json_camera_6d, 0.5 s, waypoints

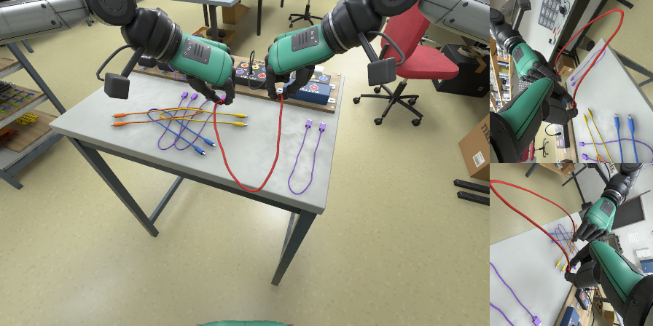R 70 -137 437, -5 32 95, -100 -7 -2, 0, tips 14 36 124, 16 57 126, 6 45 62, -10 43 56, -22 42 51. L -49 -129 447, 10 25 96, -99 -9 13, 0, tips 14 -38 124, 16 -59 126, 7 -45 63, -10 -43 56, -22 -42 51. Base. Head 0 40. Camera 401, 0 -64 -77
{"right": {"position": [0.070, -0.137, 0.437], "rotation": [-0.063, 0.944, -0.324, -0.997, -0.074, -0.023], "gripper": 0.000, "thumb": [0.014, 0.036, 0.124], "index": [0.016, 0.057, 0.126], "middle": [0.006, 0.045, 0.062], "ring": [-0.010, 0.043, 0.056], "little": [-0.022, 0.042, 0.051]}, "left": {"position": [-0.049, -0.129, 0.447], "rotation": [-0.116, 0.965, -0.234, -0.988, -0.088, 0.126], "gripper": 0.000, "thumb": [0.014, -0.038, 0.124], "index": [0.016, -0.059, 0.126], "middle": [0.007, -0.045, 0.063], "ring": [-0.010, -0.043, 0.056], "little": [-0.022, -0.042, 0.051]}, "base": [0.000, 0.000, 0.000], "head": [0.000, 0.697]}

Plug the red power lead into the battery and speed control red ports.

{"right": {"position": [0.070, -0.197, 0.396], "rotation": [-0.450, 0.616, -0.647, -0.876, -0.444, 0.187], "gripper": 0.000, "thumb": [0.016, 0.046, 0.122], "index": [0.017, 0.048, 0.123], "middle": [0.006, 0.045, 0.062], "ring": [-0.011, 0.043, 0.056], "little": [-0.021, 0.042, 0.051]}, "left": {"position": [-0.049, -0.188, 0.392], "rotation": [0.094, 0.742, -0.664, -0.991, 0.132, 0.006], "gripper": 0.000, "thumb": [0.015, -0.049, 0.121], "index": [0.017, -0.047, 0.123], "middle": [0.006, -0.044, 0.064], "ring": [-0.010, -0.043, 0.055], "little": [-0.022, -0.042, 0.051]}, "base": [-0.001, 0.000, 0.000], "head": [0.003, 0.695]}
